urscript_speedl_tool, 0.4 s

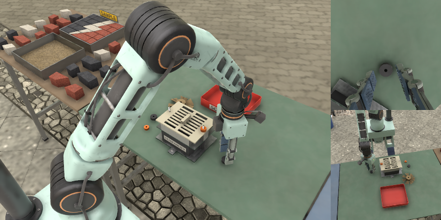R 156 763 605, -1 100 0, 18 0 -98, 42. Base. Camera 812, -4 68 73, 100 6 0

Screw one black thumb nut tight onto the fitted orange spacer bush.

speedl(in_tool([0.000, 0.000, 0.028, 0.00, 0.00, 0.00]), a=5)
rq_move(178)
set_base([0.000, 0.000, 0.000])
